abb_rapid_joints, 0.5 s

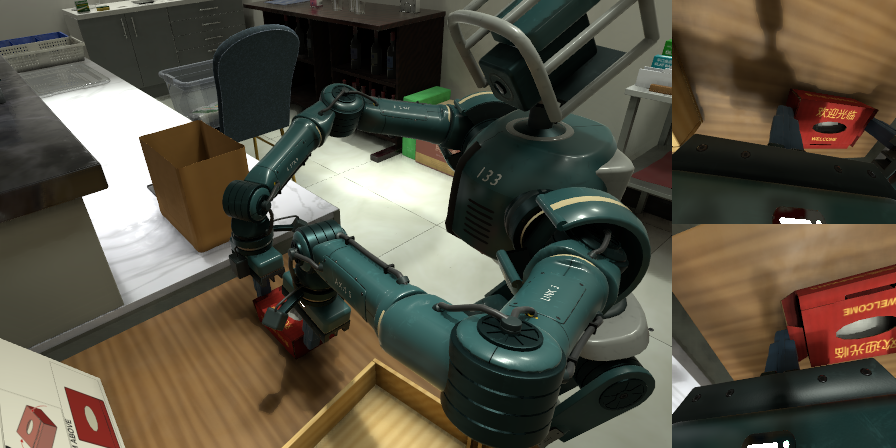R joints 106 -3 -111 64 -66 79 -154, 507 51 21, 0 -1 -100, -58 81 -1, 0. L joints 115 53 -112 120 99 -70 -79, 414 178 38, 14 -15 -98, 58 -79 21, 0. Torso joints 249. Base. Camera 354 718 600, 1 -84 -54, -100 2 -6
T_ROB_R: MoveAbsJ [106.0,-2.5,-111.3,64.4,-66.0,78.6,-154.3], vmax, fine, tool0;
T_ROB_R: g_MoveTo 0.0;
T_ROB_L: MoveAbsJ [115.3,53.2,-112.4,120.4,98.6,-69.7,-79.3], vmax, fine, tool0;
T_ROB_L: g_MoveTo 0.0;
Set_torso [249.5];
Set_base [0.0,0.0,0.0];

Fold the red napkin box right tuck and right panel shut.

T_ROB_R: MoveAbsJ [107.2,-3.1,-110.3,64.5,-65.2,80.1,-153.7], vmax, fine, tool0;
T_ROB_L: MoveAbsJ [115.3,53.2,-112.3,120.5,98.6,-69.7,-79.3], vmax, fine, tool0;
Set_base [-0.1,-0.2,0.0];
